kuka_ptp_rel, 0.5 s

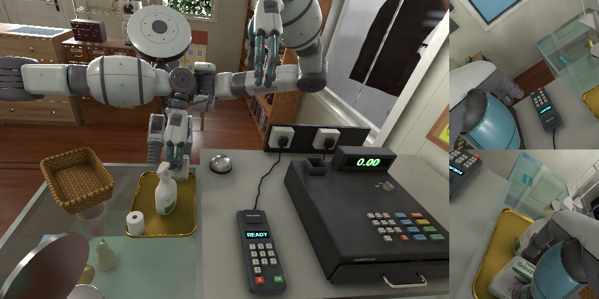R joints 146 20 -87 121 -105 102 -72, 601 95 88, 0 -1 -100, 98 -18 0, 22, tips 22 36 153, 30 78 154, 6 78 154. L joints 161 59 -70 105 94 -108 47, 603 300 401, 0 0 -100, -100 0 0, 119, tips 21 14 152, 30 -130 154, 6 -130 154. Torso joints 270. Camera 1218 135 573, -81 14 -57, 10 99 11

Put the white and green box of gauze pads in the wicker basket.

R: PTP_REL {A1 1.81, A2 0.37, A3 2.10, A4 -1.27, A5 2.44, A6 1.06, A7 -1.88}
R: GRIP(6.0)
R: SET_thumb({thumb_x 0.5, thumb_y 1.9, thumb_z -0.7})
R: SET_index({index_x 0.2, index_y -1.3, index_z -0.4})
R: SET_middle({middle_x 0.0, middle_y -1.5, middle_z -0.4})
L: PTP_REL {A1 0.05, A2 0.00, A3 0.03, A4 0.06, A5 0.04, A6 -0.04, A7 0.05}
